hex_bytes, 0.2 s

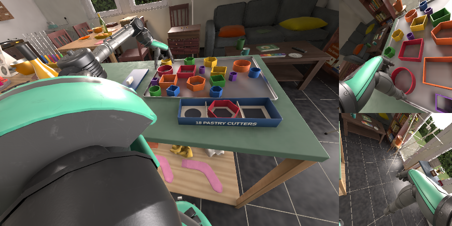R 468 -12 -87, 0 100 -1, 84 1 55, 96, tips 15 -12 123, 21 106 124, 4 106 125, -13 107 122, -28 104 102. L -69 294 689, 0 100 -1, -90 -1 -44, 66, tips 15 8 124, 15 -102 125, 6 -44 74, -10 -40 66, -21 -39 59. Base. Head 57 40. Camera 354, -10 70 70, 99 14 0

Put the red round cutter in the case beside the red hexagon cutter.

8008008008008008000008008008008008008008008008008008008008008008007F781787A80080080051E8017E68008008137FF800800800800800800800800800800800800800800
